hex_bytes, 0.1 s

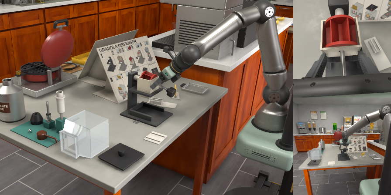R 71 533 1362, -56 75 35, 53 0 85, 68. Base. Camera 709, 2 41 91, 100 -4 0

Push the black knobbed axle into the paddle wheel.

7848097C77F88677F8621800800800
